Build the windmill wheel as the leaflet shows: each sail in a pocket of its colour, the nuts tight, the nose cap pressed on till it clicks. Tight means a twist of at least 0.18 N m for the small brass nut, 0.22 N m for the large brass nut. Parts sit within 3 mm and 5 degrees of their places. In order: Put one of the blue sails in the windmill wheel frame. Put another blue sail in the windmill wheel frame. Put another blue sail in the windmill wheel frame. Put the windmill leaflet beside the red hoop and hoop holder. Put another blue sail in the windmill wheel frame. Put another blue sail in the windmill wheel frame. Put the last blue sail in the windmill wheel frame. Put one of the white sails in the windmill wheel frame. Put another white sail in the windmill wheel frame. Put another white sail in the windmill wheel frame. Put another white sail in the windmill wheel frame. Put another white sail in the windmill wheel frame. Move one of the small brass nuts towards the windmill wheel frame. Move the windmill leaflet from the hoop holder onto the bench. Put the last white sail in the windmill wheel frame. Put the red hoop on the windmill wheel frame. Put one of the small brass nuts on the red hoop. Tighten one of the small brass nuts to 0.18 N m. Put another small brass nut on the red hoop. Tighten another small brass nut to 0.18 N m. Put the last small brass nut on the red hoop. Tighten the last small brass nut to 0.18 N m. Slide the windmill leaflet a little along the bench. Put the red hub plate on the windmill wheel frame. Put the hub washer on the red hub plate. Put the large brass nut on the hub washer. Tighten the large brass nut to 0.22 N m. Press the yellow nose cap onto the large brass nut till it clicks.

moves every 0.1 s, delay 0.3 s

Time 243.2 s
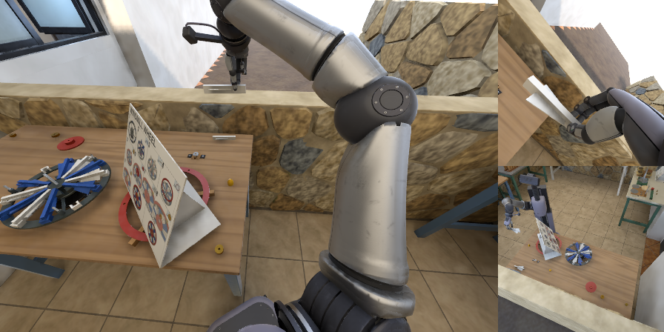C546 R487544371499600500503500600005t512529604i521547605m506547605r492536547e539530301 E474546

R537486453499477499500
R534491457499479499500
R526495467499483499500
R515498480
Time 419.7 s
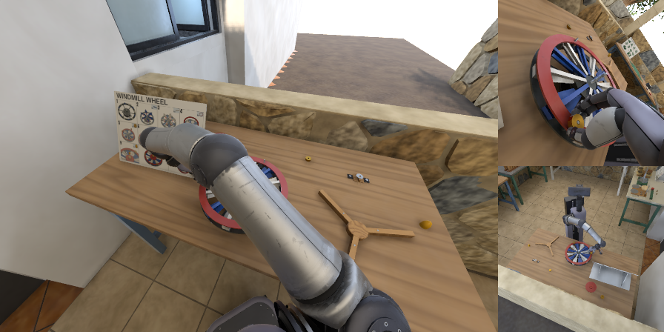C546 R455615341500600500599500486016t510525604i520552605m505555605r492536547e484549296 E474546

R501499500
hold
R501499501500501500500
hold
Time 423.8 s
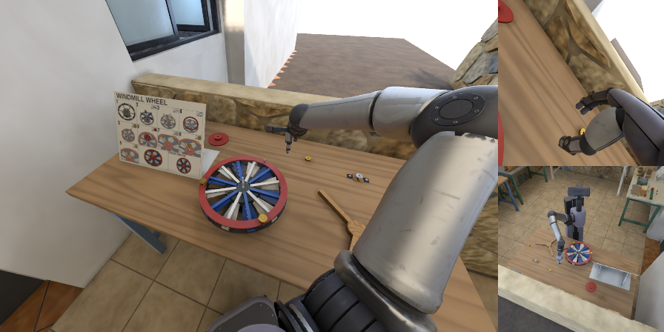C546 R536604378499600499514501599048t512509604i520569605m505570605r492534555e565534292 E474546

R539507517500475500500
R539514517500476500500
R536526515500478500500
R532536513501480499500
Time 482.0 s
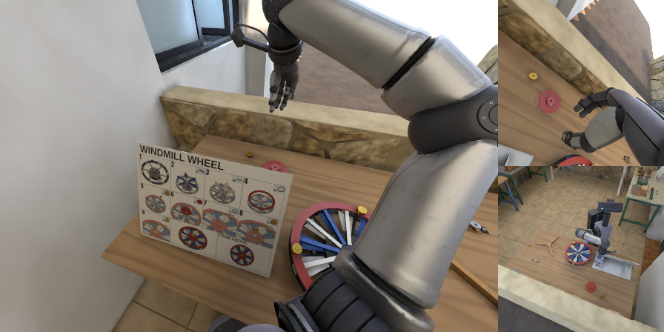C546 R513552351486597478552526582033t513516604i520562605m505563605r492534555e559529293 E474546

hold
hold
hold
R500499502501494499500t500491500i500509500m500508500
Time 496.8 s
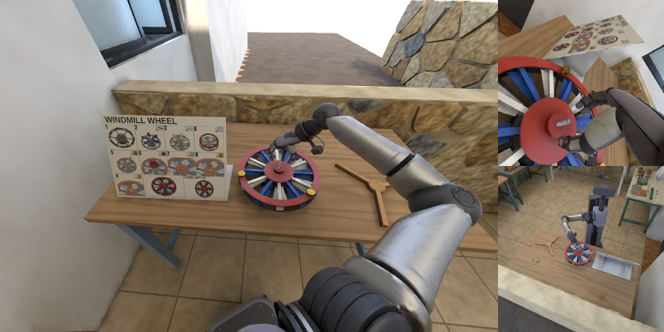C546 R524603358501600501405501533048t513509604i520570605m505569605r492534555e586571291 E474546

R509504508
hold
hold
hold
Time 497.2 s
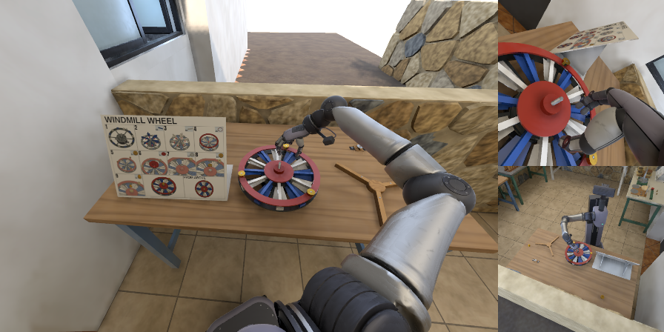C546 R532603364500600501402500521048t513509604i520570605m505569605r492534555e583568294 E474546

hold
B500495500
B499486500
B499475500
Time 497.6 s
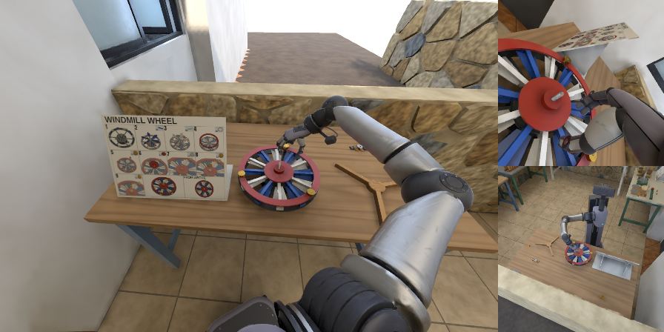C546 R533603365500600501402500520048t513509604i520570605m505569605r492534555e582568295 E474546

B498464500
B497455500
B497447500
B497441500
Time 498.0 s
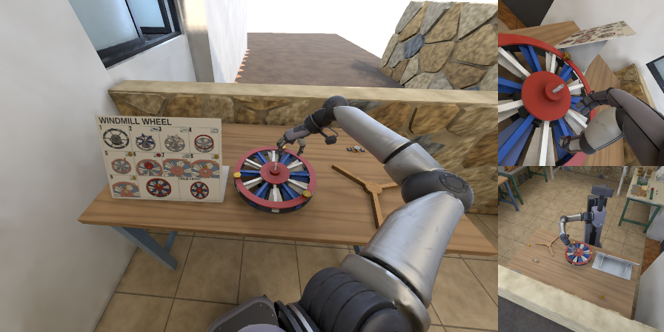C546 R533603365501600501402500520048t513509604i520570605m505569605r492534555e582568294 E474546

B496435500
B496431500
B496429500
B496428500
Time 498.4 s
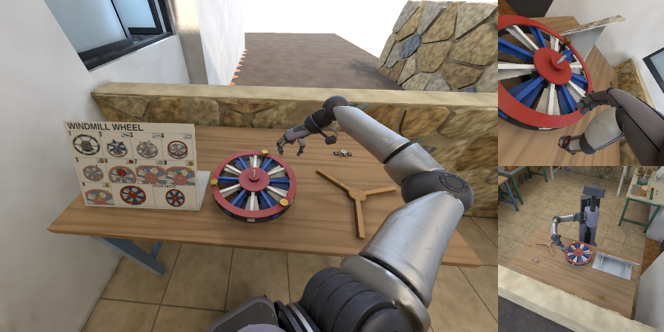C546 R533603365500600501402500520048t513509604i520570605m505569605r492534555e580568294 E474546

B496430500
B496433500
B497437500
B497443500
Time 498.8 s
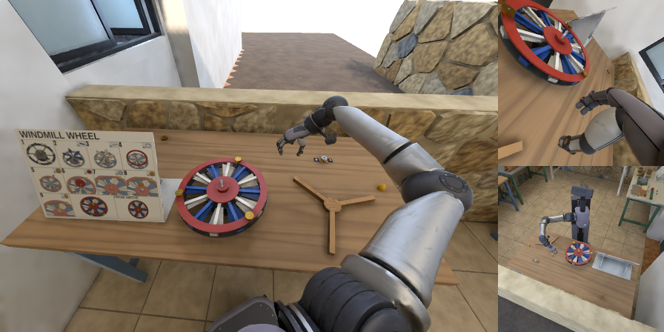C546 R533603365500600501402500520048t513509604i520570605m505569605r492534555e582568295 E474546

B497450500
B497459500
B498468500
B499479500
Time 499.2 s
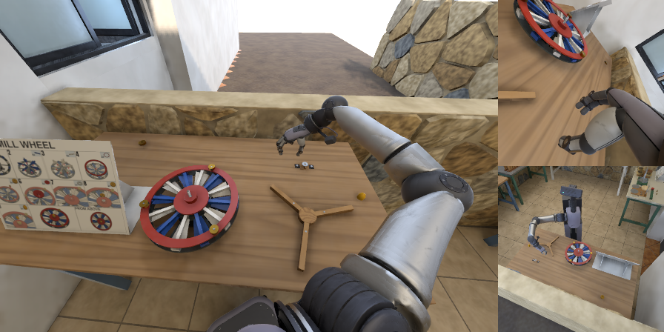C546 R532604365500600501402500520048t513509604i520570605m505569605r492534555e579567293 E474546

B500489500
hold
hold
hold
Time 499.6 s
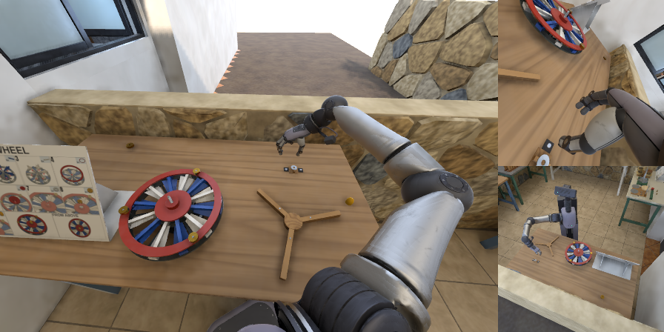C546 R532603365500600501402500520048t513509604i520570605m505569605r492534555e581567294 E474546

hold
hold
Rt500499500i500501500m500499500
Rt500494501i498507501m499487494
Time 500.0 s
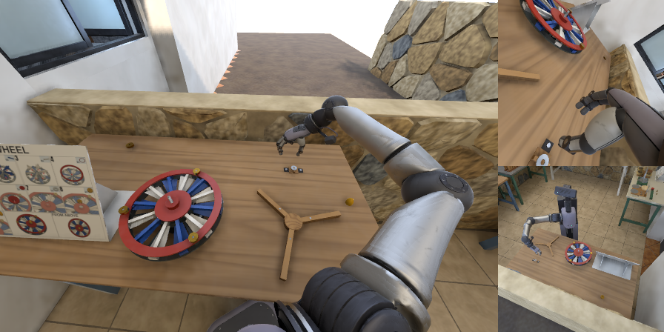C546 R533603365500600501402500520048t513509604i520570605m505569605r492534555e582568295 E474546

Rt500487500i495514500m499475481
Rt500484499i495514499m500471468
Rt500487498i495512498m501481468
hold
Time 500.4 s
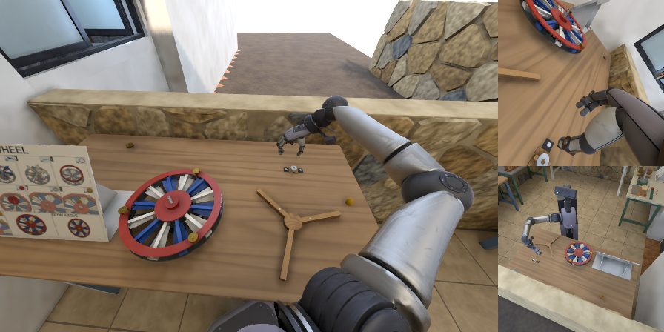C546 R533603365500600501402500520050t513505605i519575606m505561602r492534555e582568295 E474546

Rt500496499i498503499
Rm500499495
Rm500500496
hold
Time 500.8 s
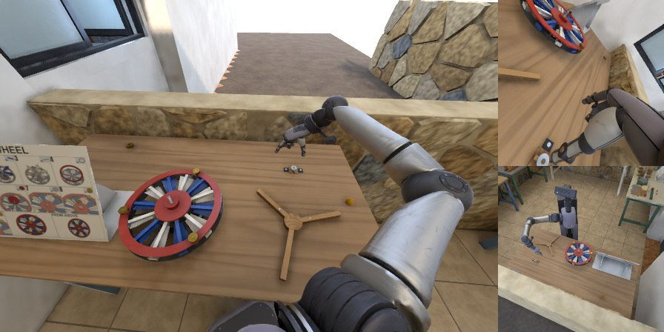C546 R533603365500600501402500520060t513490603i513589604m505537567r492534555e582568295 E474546

hold
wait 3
R509501507500496500500t500508501i500494501
R520504516500493500500t500511499i499487496
R527516522500491500500t500514493i500484489
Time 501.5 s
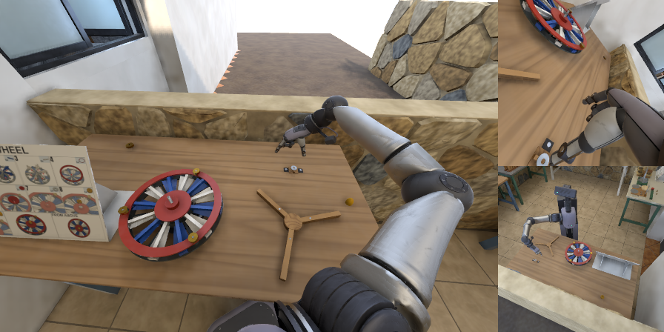C546 R533603365500600501402500520061t513489603i513589604m505537563r492534555e582568295 E474546

R527528522500491500500t500513488i500487487
R521538516500493500500t500510488i501491491
R514542510500495500500t500509492i500497496
R507540505500497500500t500503497i500497499
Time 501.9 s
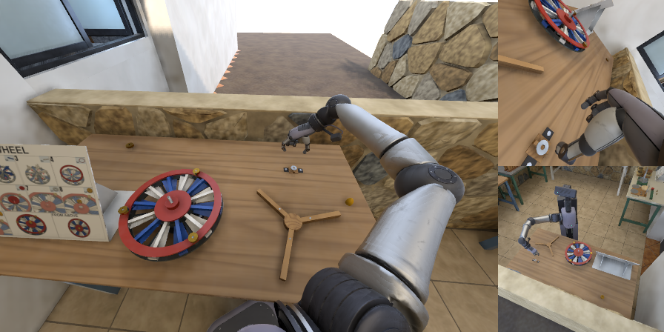C546 R540608371500600500401500512036t513505598i513571595m505537563r492534555e578566299 E474546

R503535502t500503499i500497500
R501523500t500502500i500498500m500500499
R500512499t501507499i501495499m500500498r500500498
Rt500502500i500498500m500500499r499500500
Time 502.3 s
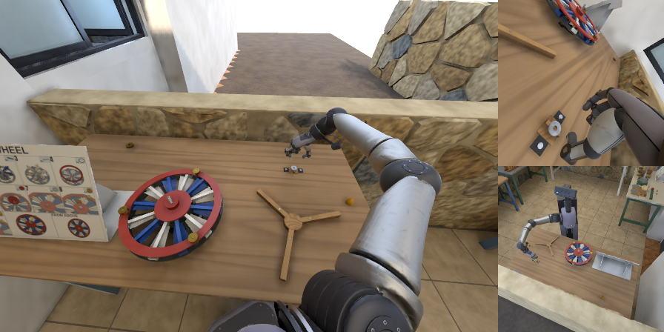C546 R544621374500600500400500507026t513512591i513566591m505537563r492534555e575568303 E474546

Rt501505499i501494499m500500499r500500499
Rt500498500i500502500m500500501r500500501
hold
R499505499i500503501
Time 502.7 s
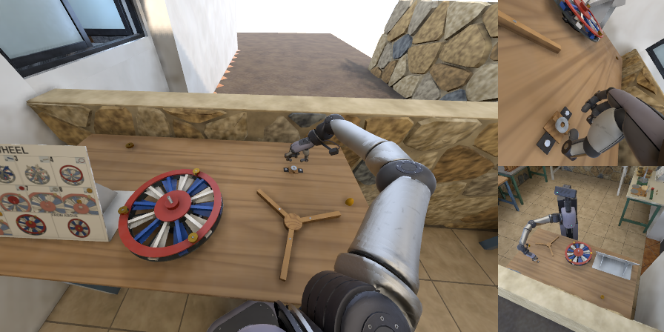C546 R544624374500600500400500507020t513517590i514562591m505537561r491534555e575569303 E474546

R499516499i500501501
R499525498
R499528499
R499523499
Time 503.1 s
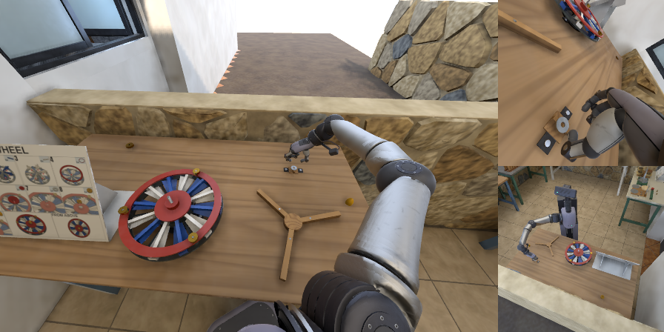C546 R544625374500600500400500507022t513515590i514564591m505537562r492534555e575569303 E474546

hold
R499505499
hold
hold
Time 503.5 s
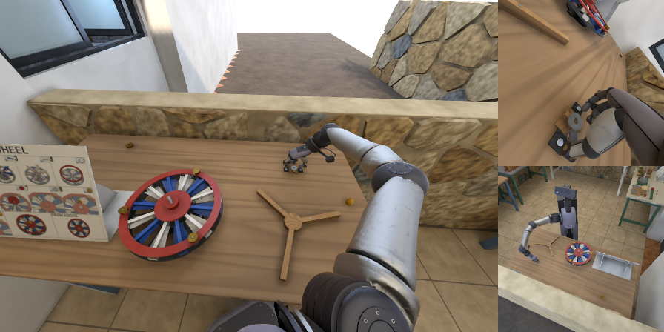C546 R544634374500600500400500507023t513515590i514564592m505537562r492534555e574572304 E474546

Rt500504500i500496500
Ri500495500
Ri500495500
Rt501502500i501495500
Rt501502500i501495500
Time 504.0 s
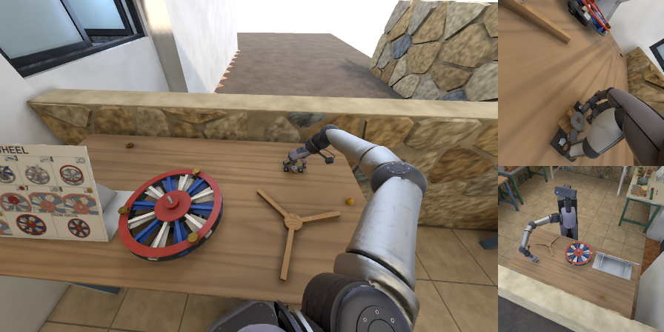C546 R544634374500600500400500507019t513517590i514561592m505537562r492534555e574572304 E474546

Rt501503500i501495500
Rt500503500i500495500
Rt499500500i500499500
Rt499501499i500497498m500500499r500500499
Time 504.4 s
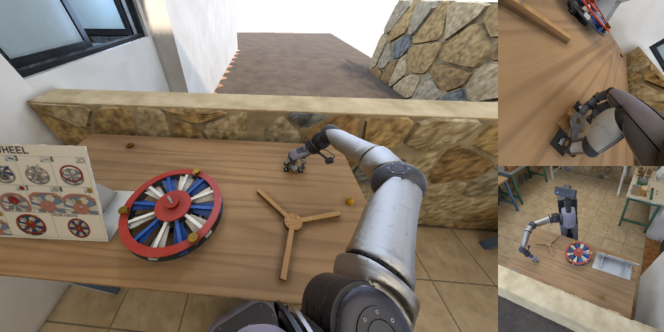C546 R544634374500600500400500507014t514520590i515556592m505537562r492534555e574572304 E474546

Rt500503499i501496498m500500497r500500497
hold
Rm500500497
Rm500500497r500500498
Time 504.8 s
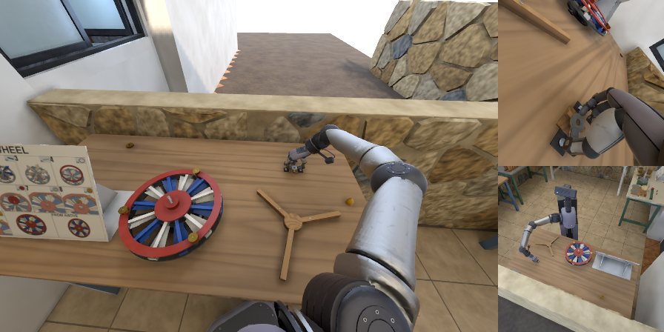C546 R544634374500600500400500507012t514520590i515554592m505537561r492534554e574572304 E474546

Rt500503498i500495498r500500498
Rt500504498m500500497r500500498
Ri501494498r500500498
Rm500500498r500501498
